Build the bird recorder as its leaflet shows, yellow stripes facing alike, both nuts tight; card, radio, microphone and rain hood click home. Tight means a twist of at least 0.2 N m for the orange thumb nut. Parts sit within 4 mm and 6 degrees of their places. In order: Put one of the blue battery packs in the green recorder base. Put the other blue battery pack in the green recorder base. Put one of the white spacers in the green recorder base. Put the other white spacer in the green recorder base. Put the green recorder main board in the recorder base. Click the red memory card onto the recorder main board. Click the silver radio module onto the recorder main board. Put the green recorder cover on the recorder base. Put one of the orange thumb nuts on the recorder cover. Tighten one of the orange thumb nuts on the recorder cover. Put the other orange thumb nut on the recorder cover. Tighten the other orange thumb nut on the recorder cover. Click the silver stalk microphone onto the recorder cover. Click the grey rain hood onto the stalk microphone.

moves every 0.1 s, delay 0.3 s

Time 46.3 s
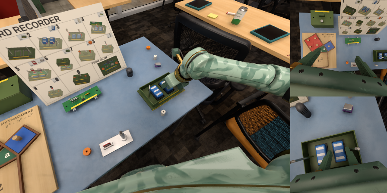C557 R526606337474590536582500558042e609562300 L405529277487594532593500538110e369511213

R506452494499504499500
R509459493499504499500
R510473499499504500500
R507488508499503500494
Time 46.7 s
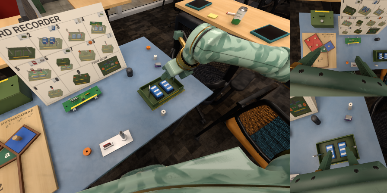C557 R525587335476590537584500555042e608551305 L405529277487594532593500538110e369511213

R501497525499503499500
R494499541499504499500
R490500549499504500500
R488500553500505500500
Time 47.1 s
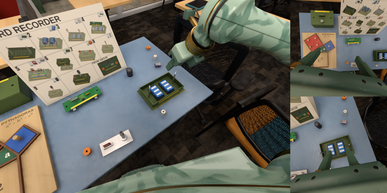C557 R528577337478590537587500550036e607547307 L405529277487594532593500538110e369511213

R487502553500505499500
R487505552500505499500
R488512551500505500500
R489520547501504500500
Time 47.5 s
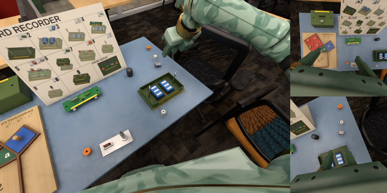C557 R523577358482591536590500544036e595548314 L405529277487594532593500538110e369511213

R490532539501504499500
R493540529501505500500
R496539517501504500500
R499532508501503500500
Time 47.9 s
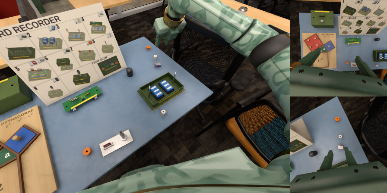C557 R517584380485592536592500539036e580552318 L405529277487594532593500538110e369511213

R500519503
hold
hold
hold
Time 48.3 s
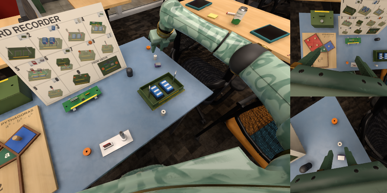C557 R516599386487592536594500533036e576558318 L405529277487594532593500538110e369511213

R499507506
R498514512
R498516513
R498515510
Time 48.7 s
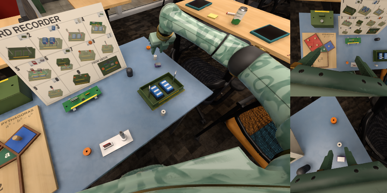C557 R516600387487592537594500533036e575559318 L405529277487594532593500538110e369511213

R499514505
R500512502
R501512501
R500510500
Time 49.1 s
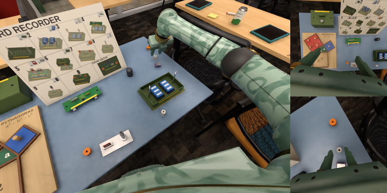C557 R515607392487592537594500533036e570561318 L405529277487594532593500538110e369511213

R500506499
hold
hold
hold
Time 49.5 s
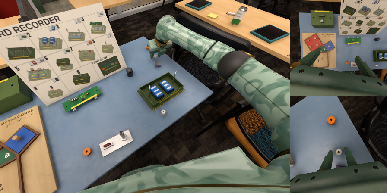C557 R515612392487592537594500533036e569563317 L405529277487594532593500538110e369511213

R501499500500500500471
hold
hold
hold
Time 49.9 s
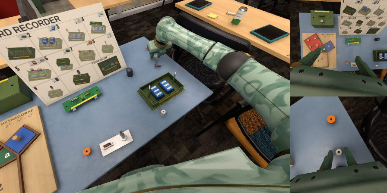C557 R515612392487592537594500533022e569563317 L405529277487594532593500538110e369511213

R500492500
R500480500
R501467499500505500500
R501456498500513500500
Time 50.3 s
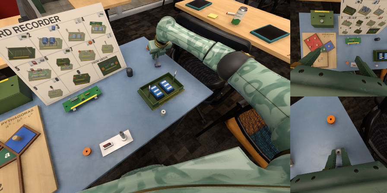C557 R515611392487592537594500533017e569562317 L405529277487594532593500538110e369511213

R503450497500519499500
R503447495500521499500
R504447490500522500500
R506447485500523500500
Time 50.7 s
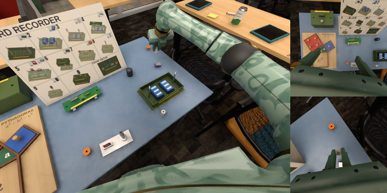C557 R516594392493592539599500517017e570555320 L405529277487594532593500538110e369511213

R508452478499523500500
R510457468499524499500
R512469460499523499500
R514483453499523500500
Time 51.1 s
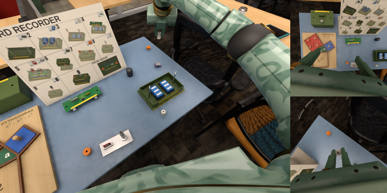C557 R518572385506592540599501483017e570543322 L405529277487594532593500538110e369511213

R515498448499524500500
R516512448498524500500
R514525455498523500500
R511538465498523500500
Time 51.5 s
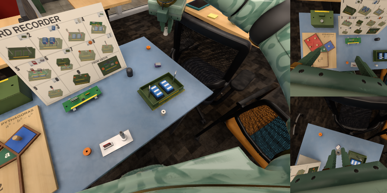C557 R524564366519591536587501451017e579531321 L405529277487594532593500538110e369511213

R507542476498522500500
R504538486499518500500
R502526494499511500500
R501512498500505500500
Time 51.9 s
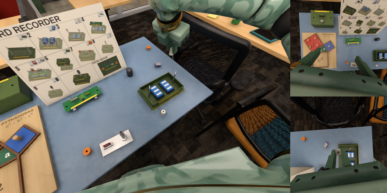C557 R529578351529592526566501425017e583529319 L405529277487594532593500538110e369511213

hold
hold
hold
R506501495
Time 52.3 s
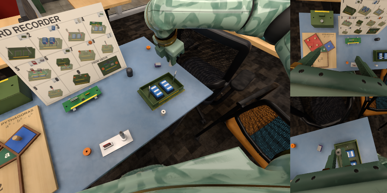C557 R529585349532592523557500418017e582532320 L405529277487594532593500538110e369511213

R513502490
R515502488
R513503489499501500500
R508505493
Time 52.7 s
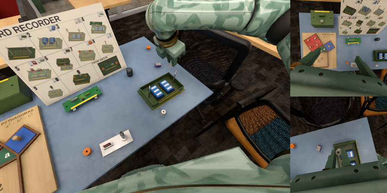C557 R533586347532592523558501418017e585532319 L405529277487594532593500538110e369511213

R503505497
hold
R500501499
hold
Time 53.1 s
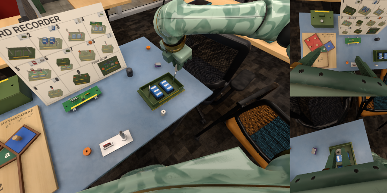C557 R536588344532592522557500418017e588532318 L405529277487594532593500538110e369511213

hold
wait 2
R500501499500500501500
R500502499
R501503499
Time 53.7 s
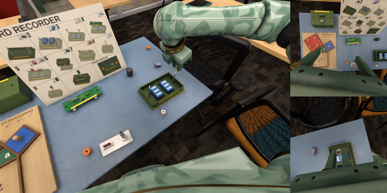C557 R536588344532592522557500418017e588533318 L405529277487594532593500538110e369511213

R501504500
R500504500
R500503500
R500502500
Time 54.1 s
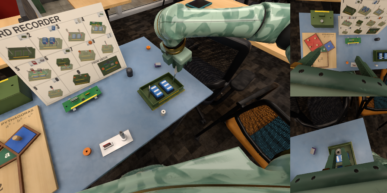C557 R536590344531592522557500418017e589534318 L405529277487594532593500538110e369511213

R500502499
R500501499
hold
hold
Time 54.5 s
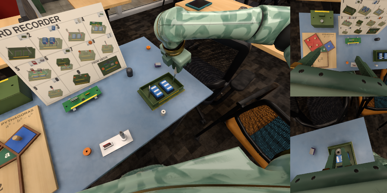C557 R536591344531592522557500418017e589535318 L405529277487594532593500538110e369511213

R500510500
R500521500
R500526500
R500526499501499500500
R500524499
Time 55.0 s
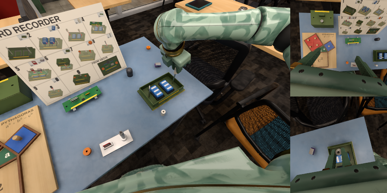C557 R536596344532592522557500418017e589538318 L405529277487594532593500538110e369511213

R500520500
R500515500
R500510499
R500507499
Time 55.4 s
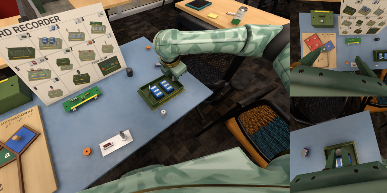C557 R536606344532592523557500418017e588545317 L405529277487594532593500538110e369511213

R500507500
hold
hold
hold
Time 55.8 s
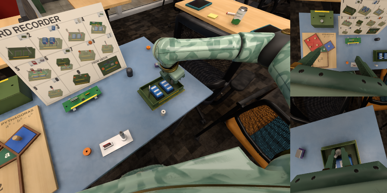C557 R535611344531592523557501418017e588548317 L405529277487594532593500538110e369511213

R501500499500500500510
R501500499500500500509
R500500500
hold
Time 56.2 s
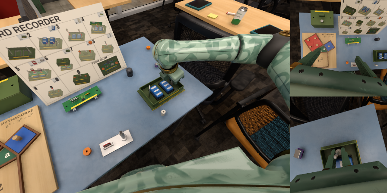C557 R535611344531592523557501418027e588548317 L405529277487594532593500538110e369511213

R500498500500500500514 L502501500
R500491500 L513508502
R500481500 L525516504e502496515
R501471499 L535523506
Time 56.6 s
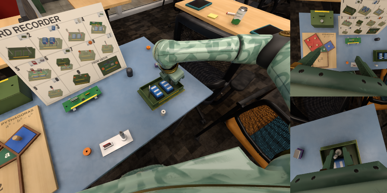C557 R536610344532592523557501418040e588548317 L406529278487594532593500538110e369511213

R501463499 L541527508500503500500
R500458500 L545528508500511500500
R502458498500499500500 L545528508500519499460
R508459493500493500500e513478494 L546529508501524499460
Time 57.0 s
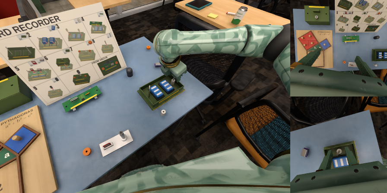C557 R536597344531592523557501418040e589540317 L422540281487594532594501535110e371508222

R515462487499485500500e524484488 L546529508501525499460
R520461484499481500500e531484483 L547528508500525499462
R523460482499480500500e531485480 L546528509500525499500
R523459481499479500500 L546529508500525499500
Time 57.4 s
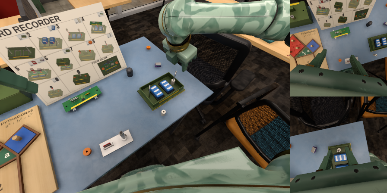C557 R539581341528592526567501426040e595530315 L439551285497594534600501505065e375507238

R522459481499478500500 L546529507501525499500
R523457480499478500500 L547529507501525499500
R523458480498479499500 L546528507501525498500
R522459481498479499500 L546528506501525498500
